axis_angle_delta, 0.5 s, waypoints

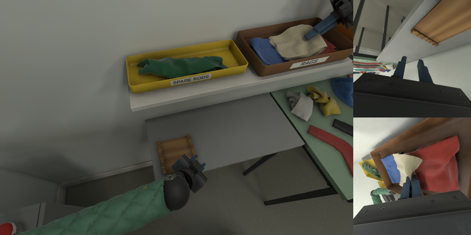R 807 -293 431, 5 61 -79, 2 -79 -61, 3. L 584 106 124, 49 -54 -69, 84 51 20, 30. Base. Camera 417 211 748, 52 -9 -85, -21 -98 -3

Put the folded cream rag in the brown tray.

right position: 0.0 -0.5 -0.5; rotation: 0.86 0.39 -0.33 0.1; gripper: 0.1
left position: 0.0 0.0 0.0
base: 0.0 0.0 0.0
